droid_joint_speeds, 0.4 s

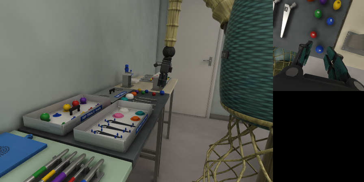R joints 147 27 -36 134 -64 6 29, 417 -535 90, 14 -2 -99, -15 -99 0, 48. Torso joints 705. Base. Camera 403 613 320, 17 -95 -25, -98 -18 4

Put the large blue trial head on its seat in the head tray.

[-0.11, -0.02, -0.06, -0.01, -0.04, 0.14, 0.02, 0.57, 0.000, 0.000, 0.000, 0.000]
